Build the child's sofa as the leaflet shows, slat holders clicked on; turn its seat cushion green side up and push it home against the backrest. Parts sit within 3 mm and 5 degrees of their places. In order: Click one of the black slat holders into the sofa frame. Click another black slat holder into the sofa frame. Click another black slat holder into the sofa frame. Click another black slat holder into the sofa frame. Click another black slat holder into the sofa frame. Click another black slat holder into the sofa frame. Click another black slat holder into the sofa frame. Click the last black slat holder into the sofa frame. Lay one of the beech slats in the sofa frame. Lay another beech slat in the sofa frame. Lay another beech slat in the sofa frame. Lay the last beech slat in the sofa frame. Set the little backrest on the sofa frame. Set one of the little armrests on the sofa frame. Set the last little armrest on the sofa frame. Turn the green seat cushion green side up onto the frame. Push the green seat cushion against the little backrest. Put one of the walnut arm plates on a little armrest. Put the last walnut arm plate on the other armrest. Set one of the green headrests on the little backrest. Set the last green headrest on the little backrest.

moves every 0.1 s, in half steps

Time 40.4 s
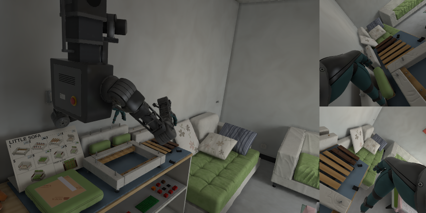C514 R529628619501600501563499578096t515488623i521606624m504606625r487607622e516602510 L431639650500600500438500422096t515512623i521394624m504394625r487393622e345621584

hold
R502500494500502500500 L506494498500502500500
R505500484500506500500 L514486499498504500500
R512500465500512500500 L528472498496510502500
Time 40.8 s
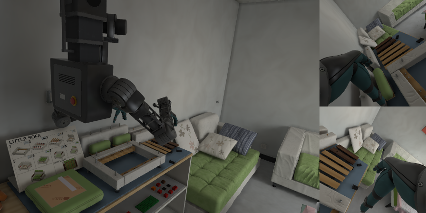C514 R529628617501600501565499576096t515488623i521606624m504606625r487607622e517602509 L433637649500600499436499423096t515512623i521394624m504394625r487393622e346621585

R522500443500520500500 L544458497494514504500
R531500420500528500500 L560440496492520503500
R537500402500534500500 L573428493492524503500
R539500392498538500500 L579422493490526503500
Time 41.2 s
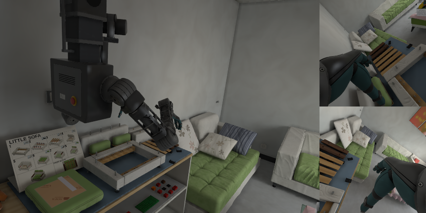C514 R535628600501600501579499562096t515488623i521606624m504606625r487607622e518604498 L445625648497600494426493433096t515512623i521394624m504394625r487393622e357619596

R542500389498538500500 L581420493490526503500
R542500389498538500500e509498418 L583418494490528503500
R542500389498540500500e510494416 L583418494490528505500
R542500389498540502500 L583420494490528505500
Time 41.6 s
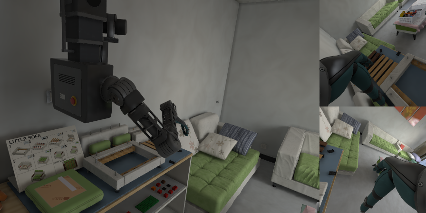C514 R544628578501600501592499538096t515488623i521606624m504606625r487607622e520605481 L461608647492599487415486449096t515512623i521394624m504394625r487393622e376611609

R542500389500540502500 L583420494490526503500
R542502389500538500500 L583420492490526503500e581422550
R540502388498538500500 L583420492490526503500e566408557
R542500389498540500500 L581418493490526503500e556394560
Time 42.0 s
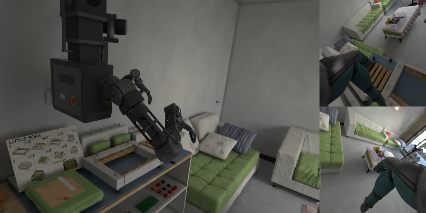C514 R552628555501600501599499512096t515488623i521606624m504606625r487607622e520602465 L478592645486597482408481467096t515512623i521394624m504394625r487393622e393595619

R542500389498540500500 L581420491490526503500e553386552
R542500389498538500500 L575418487494524502500e547382541
R540500388498538500500 L567418482502520500500e540386531
R540500388498540500500 L558414472510514499500e528392524
